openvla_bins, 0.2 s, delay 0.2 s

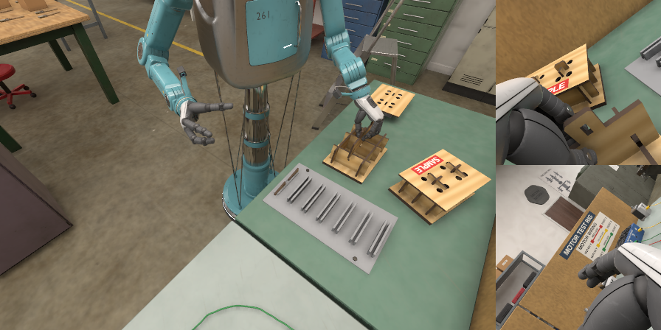R -70 -108 582, 92 14 -37, -35 73 -59, 96, tips 15 -12 123, 21 106 124, 4 106 125. L 404 -103 850, -3 77 64, -76 -43 49, 2, tips 15 -37 124, 22 -54 125, 4 -54 125. Base. Camera 1587, -2 -67 -74

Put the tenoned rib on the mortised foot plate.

128 128 128 128 128 128 255 128 128 128 128 128 128 128 128 128 128 131 131 128 128 128 0 128 128 128 128 128 128 128 128 128 128 128 128
